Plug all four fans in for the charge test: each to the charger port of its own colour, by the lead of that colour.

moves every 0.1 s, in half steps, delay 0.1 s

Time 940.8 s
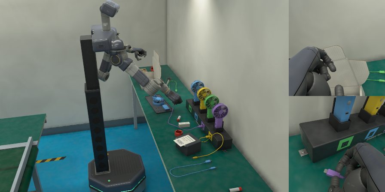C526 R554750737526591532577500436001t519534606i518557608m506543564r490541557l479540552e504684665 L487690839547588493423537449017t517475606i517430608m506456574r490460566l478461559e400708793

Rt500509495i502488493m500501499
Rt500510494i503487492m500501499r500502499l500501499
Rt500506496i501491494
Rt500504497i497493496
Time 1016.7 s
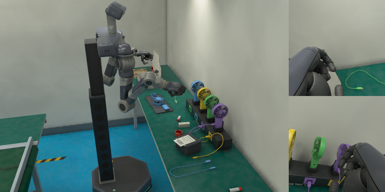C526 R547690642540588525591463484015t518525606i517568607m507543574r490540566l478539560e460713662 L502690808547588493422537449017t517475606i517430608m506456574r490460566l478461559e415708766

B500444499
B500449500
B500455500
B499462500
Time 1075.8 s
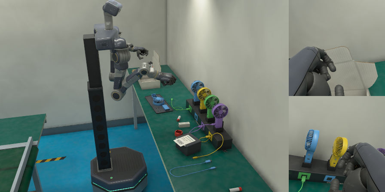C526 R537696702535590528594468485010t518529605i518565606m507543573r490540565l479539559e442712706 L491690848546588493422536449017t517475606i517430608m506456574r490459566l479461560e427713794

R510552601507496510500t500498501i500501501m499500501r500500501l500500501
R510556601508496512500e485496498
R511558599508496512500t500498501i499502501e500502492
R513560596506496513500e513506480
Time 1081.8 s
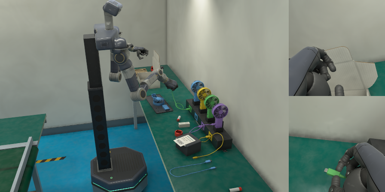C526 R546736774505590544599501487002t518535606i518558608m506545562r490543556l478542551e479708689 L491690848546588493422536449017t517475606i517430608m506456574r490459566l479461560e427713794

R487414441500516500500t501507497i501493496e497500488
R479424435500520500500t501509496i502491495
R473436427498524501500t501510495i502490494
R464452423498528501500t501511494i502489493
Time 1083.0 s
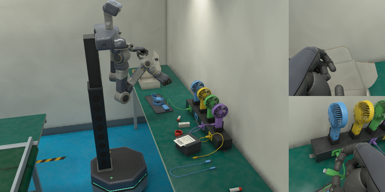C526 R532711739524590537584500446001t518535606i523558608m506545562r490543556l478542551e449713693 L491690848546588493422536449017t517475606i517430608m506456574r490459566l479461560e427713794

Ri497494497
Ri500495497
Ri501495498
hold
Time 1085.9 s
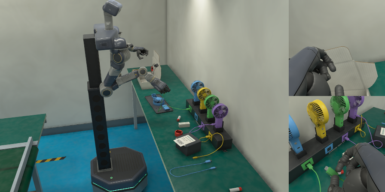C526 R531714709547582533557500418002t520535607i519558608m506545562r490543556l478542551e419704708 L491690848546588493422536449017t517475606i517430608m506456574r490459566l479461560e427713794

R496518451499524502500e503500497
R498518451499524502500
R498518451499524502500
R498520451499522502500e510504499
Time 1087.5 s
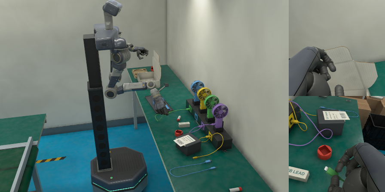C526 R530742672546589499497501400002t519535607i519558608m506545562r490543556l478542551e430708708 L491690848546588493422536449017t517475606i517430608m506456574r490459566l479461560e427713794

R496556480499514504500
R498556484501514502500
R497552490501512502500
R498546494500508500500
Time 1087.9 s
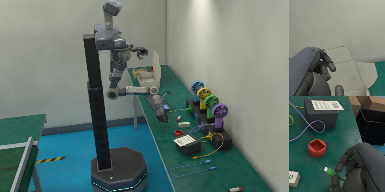C526 R530754667543590494485500401002t519535607i519558608m506545562r490543556l478542551e433710707 L491690848546588493422536449017t517475606i517430608m506456574r490459566l479461560e427713794

R499536496499506498500
R497530497
R497524497500502500500
R498518499500504500500
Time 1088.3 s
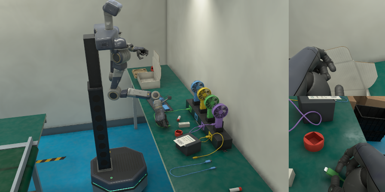C526 R529763666543590491481500402002t519535607i519558608m506545562r490543556l478542551e435710706 L491690848546588493422536449017t517475606i517430608m506456574r490459566l479461560e427713794

R498508499
hold
hold
R500502500
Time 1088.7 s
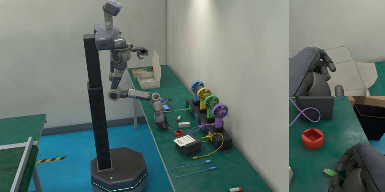C526 R529765666543590491479500402002t519535607i519558608m506545562r490543556l478542551e435710705 L491690848546588493422536449017t517475606i517430608m506456574r490459566l479461560e427713794

Rt500504498i500496498
R498506501m500500501
R498508499t500503498i500497498r500500501l501499501
R498510499m500499502r500499502
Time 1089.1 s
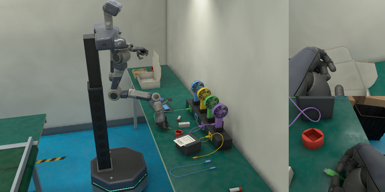C526 R530766666543590491479500402002t519535607i518558608m506545563r490543556l478542551e436710705 L491690848546588493422536449017t517475606i517430608m506456574r490459566l479461560e427713794

R498512501
R498512501
R498510499t500504499i501496499
Rm500501499r500501499
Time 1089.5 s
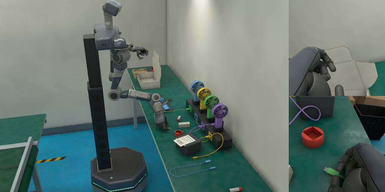C526 R530767666543590490479500402002t519534606i518558607m506544564r490542557l479541552e436711705 L491690848546588493422536449017t517475606i517430608m506456574r490459566l479461560e427713794

Rt500505499i501496499l500501499
Rt499505498
Rm500500499
R498508501t499504499
R498510501496500501500i500497499
R498510501492500502500t499503499m500500501l500499501
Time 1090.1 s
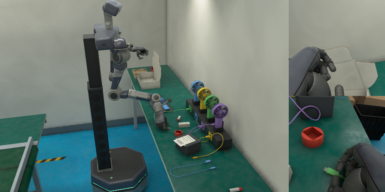C526 R530767666543590489479498402002t520534606i519558607m506545563r490543556l478542551e436711705 L491690848546588493422536449017t517475606i517430608m506456574r490459566l479461560e427713794

R498512501m500500502r500499501
R498514499r500499502l501499502
Ri500498499m500499502
Rt498502501i500498500m500499502
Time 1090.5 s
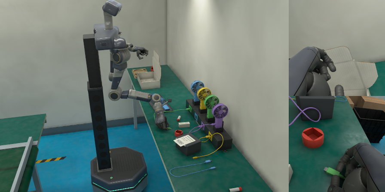C526 R530767666543589487479496402002t520535605i518558607m506544566r490542558l479541553e436711705 L491690848546588493422536449017t517475606i517430608m506456574r490459566l479461560e427713794

Rr500500501l500500501
Rm500500502
Rt499503500i501496499r500499502l500499502
R498512499t499507498i501492497r500500501l500500501
R498510499t499512495i502488494m500500499r499500499l500500499
Rt500514494i503487493m500501497r499501498
R498508499m500500497r500501497l500501498
R498498499504500501500m500501497l500501498
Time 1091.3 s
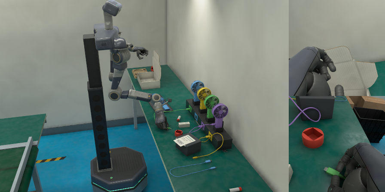C526 R530767666543590487479496402001t520535605i518558607m506544566r490542559l478541553e436711704 L491690848546588493422536449017t517475606i517430608m506456574r490459566l479461560e427713794

R498484499508498500500r500501498
R501468498505496496500t500512494i503488493
R507456494500494494500t499507497i502492496m500500499r500501499l500501499
R514446490500490492500t499505497i500493496
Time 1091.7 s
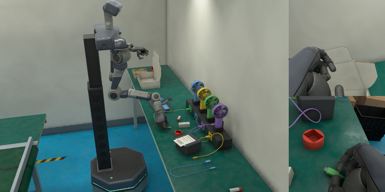C526 R530764666543590491480500402001t519535606i520558608m506545563r490543557l478541551e435710706 L491690847546589493422536449017t517475606i517430608m506456574r490459566l479461560e427713794

R523440485499484490500
R531444477499482488500
R535450471499480488500t501506498
R541454470499480490500
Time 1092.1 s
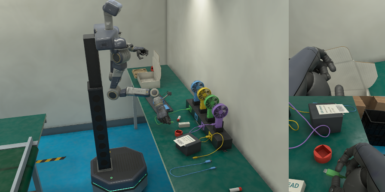C526 R535752663550586496491500400002t518535606i519558608m506545562r490544556l478542551e434710706 L491690848546588493422536449017t517475606i517430608m506456574r490459566l479461560e427713794

R545456468499480490500
R549460467500482494500
R553462468499484498500
R558466471500484500500
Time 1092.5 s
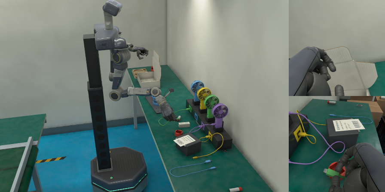C526 R545742657556583503506500400002t518535607i519558608m506545562r490544556l478542551e440712704 L491690848546588493422536449017t517475606i517430608m506456574r490459566l479461560e427713794

R563472472501486502500
R566476477500488506500
R568480483498490509500
R561486489496494509500
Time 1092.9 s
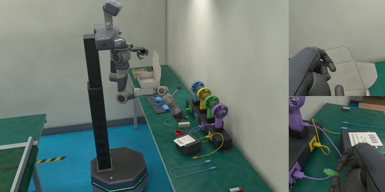C526 R559736651553584509516501401002t518535607i519558608m506545562r490544556l478542551e454713694 L491690847546588493422536449017t517475606i517430608m506456574r490459566l479461560e427713794

R550492494498496509500e557490459
R539494497498498507500
R526494497499498504500
R513496501t502506497i500494497
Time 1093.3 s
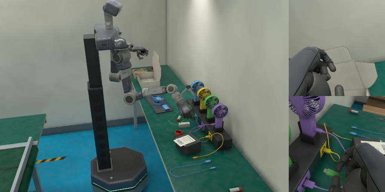C526 R571734649547588509520500402002t518535607i519558608m506545562r490544556l478542551e467711686 L491690847546589493422536449017t517475606i517430608m506456574r490459566l479461560e427713794

hold
hold
hold
hold
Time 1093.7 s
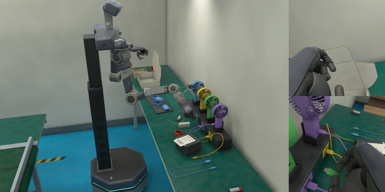C526 R573734649546588510521501402002t519534607i518558608m506545562r490544556l478542551e469710685 L491690847546588493422536449017t517475606i517430608m506456574r490459566l479461560e427713794

hold
hold
hold
R505500505497496503500
R513500511495492505500
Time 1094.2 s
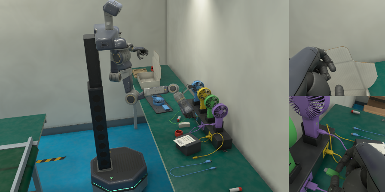C526 R574734649545589510522500402002t520534607i518558608m506545562r490544556l478542551e469710684 L491690847546588493422536449017t517475606i517430608m506456574r490459566l479461560e427713794

R526502518493490506500
R535502521493488506500
R535500519
R527500515
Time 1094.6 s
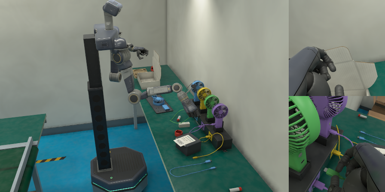C526 R579735652541591509528497404002t520534607i518558608m506545562r490544556l478542551e473709683 L491690847546588493422536449017t517475606i517430608m506456574r490459566l479461560e427713794

R519500509
R512498505500500500500
R505498503
hold
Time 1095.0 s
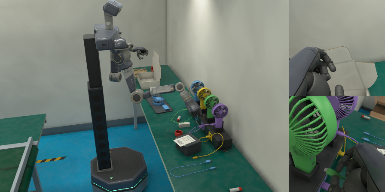C526 R584735654540591509529497404002t520534607i518558608m506545562r490544556l478542551e478707682 L491690847546588493422536449017t517475606i517430608m506456574r490459566l479461560e427713794

hold
R511498501
R521498502502500499500
R522498504
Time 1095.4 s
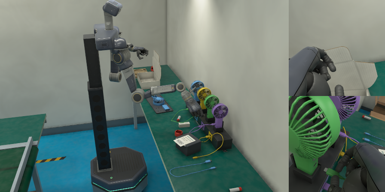C526 R586735655541591510529498404002t520534607i518558608m506545562r490544556l478542551e480706681 L491690847546588493422536449017t517475606i517430608m506456574r490459566l479461560e427713794

R518498505
hold
hold
R498498499
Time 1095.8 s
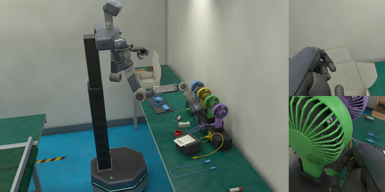C526 R589735655541591510529498404002t520534607i518558608m506545562r490544556l478542551e483705681 L491690847546588493422536449017t517475606i517430608m506456574r490459566l479461560e427713794

hold
hold
R501500502
R505500503
R505498503
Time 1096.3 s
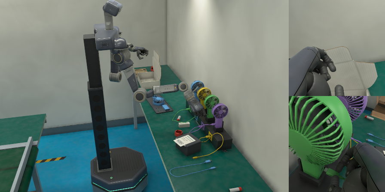C526 R590735655541591510529498404002t520534607i518558608m506545562r490544556l478542551e483705681 L491690847546588493422536449017t517475606i517430608m506456574r490459566l479461560e427713794

R502498501
R502498501
R503498503
Rt499507497
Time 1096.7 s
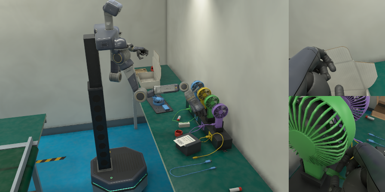C526 R590735655541591510529498404002t520534607i518558608m506545562r490544556l478542551e484704681 L491690847546588493422536449017t517475606i517430608m506456574r490459566l479461560e427713794

R501498502
Rt499508496i501493496
R500498500t500507497i501494497
Rt500508495i501493496
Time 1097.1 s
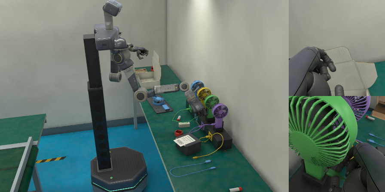C526 R591735656541591510528498404002t519535607i518558608m506545562r490544556l478542551e484704681 L491690847546588493422536449017t517475606i517430608m506456574r490459566l479461560e427713794

R500496500t501510495i502492496
R501494502t501511494i502491495
Rt501512493i502489494
R503496503t502514492i502488493
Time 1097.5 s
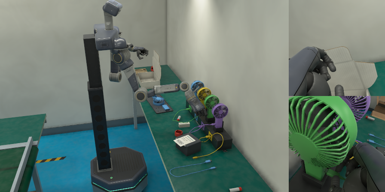C526 R591735655541591510529498404002t518535607i519558608m506545562r490544556l478542551e485704681 L491690847546588493422536449017t517475606i517430608m506456574r490459566l479461560e427713794

hold
R501498502500500500500
Ri501487492
hold
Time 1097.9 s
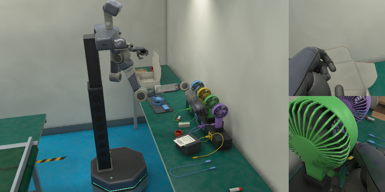C526 R591734656541591510528498404001t518535607i521558608m506545562r490544556l478542551e485704681 L491690847546588493422536449017t517475606i517430608m506456574r490459566l479461560e427713794

hold
Rt501510494i502491495
hold
Rt500507496i501495497
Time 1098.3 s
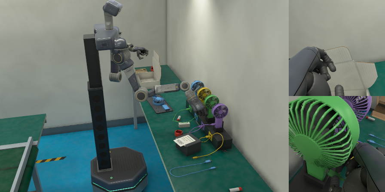C526 R592734656541591510529498404001t519535607i519558608m506545562r490544556l478542551e485704681 L491690847546588493422536449017t517475606i517430608m506456574r490459566l479461560e427713794

R498500499501500498500
R494500500505500495500
R489502499508500491500
R487504498506500486500
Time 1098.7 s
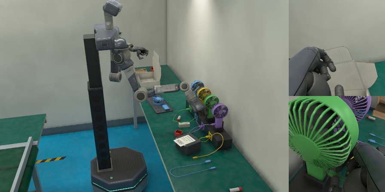C526 R591735656542590512529499404001t519535607i518558607m506545562r490544556l478542551e484704681 L491690847546588493422536449017t517475606i517430608m506456574r490459566l479461560e427713794

R480506495504502486500
R472506496503504489500t500508495i501493497
R462506496503506489500t501507496i501495498
R449512496504510486500
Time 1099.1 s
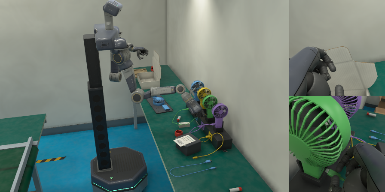C526 R588736655550585514527500404001t519535607i518558608m506545562r490544556l478542551e477708683 L491690847546588493422536449017t517475606i517430608m506456574r490459566l479461560e427713794

R439516499502510487500i501494497
R434516502502508491500
R435516504502508493500
R436516508501508498500
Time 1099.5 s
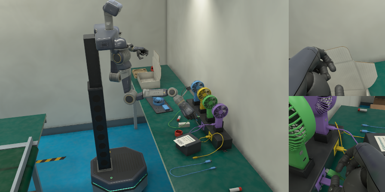C526 R576739655558580512521500402001t519535607i518558608m506545562r490544556l478542551e464712689 L491690847546588493422536449017t517475606i517430608m506456574r490459566l479461560e427713794

R437518512500508500500
R437518514501508502500
R438520516499510504500
R440522515499512504500
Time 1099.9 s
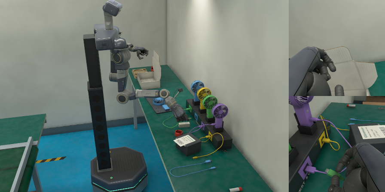C526 R560743658560580509514501401001t519535607i518558608m506545562r490544556l478542551e448713698 L491690847546588493422536449017t517475606i517430608m506456574r490459566l479461560e427713794

R442524516500512506500
R443526518500514508500
R447530519498514509500
R449534517498514509500
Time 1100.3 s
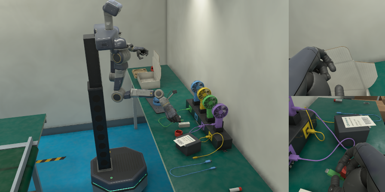C526 R549748661557582503505501400001t519535607i518558608m506545562r490544556l478542551e442712701 L491690848546588493422536449017t517475606i517430608m506456574r490459566l479461560e427713794

R454540515501514510500
R460546513501514512500
R467546509501512512500
R476538505501508510500
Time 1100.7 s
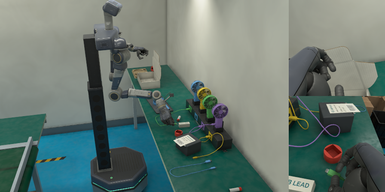C526 R538759664549587497493500400001t519535607i518558608m506545562r490544556l478542551e437711703 L491690848546588493422536449017t517475606i517430608m506456574r490459566l479461560e427713794

R484530502500504508500
R488524501500504506500
R492516500501502504500
hold
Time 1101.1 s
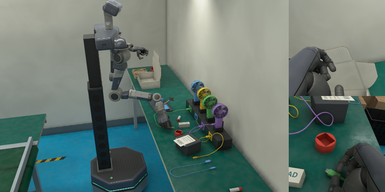C526 R535765665544590495489500401001t519535607i518558608m506545562r490544556l478542551e437711703 L491690848546588493422536449017t517475606i517430608m506456574r490459566l479461560e427713794

hold
hold
hold
R498500501494506502500t500505497i501495497
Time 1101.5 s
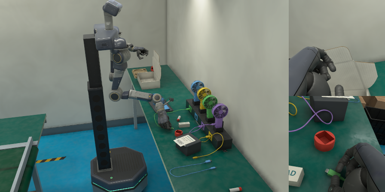C526 R535765665544590496490500401001t519535607i518558608m506545562r490544556l478542551e437711703 L491690848546588493422536449017t517475606i517430608m506456574r490459566l479461560e427713794

R498502501490512501500t500504498i501496498
R498506501492508500500t500503498i501497498m500500501r500499500l501499501
R496510501t499502499m500500502r500499501l501499502
R494512502i500498499m500499503r500499502l501499502
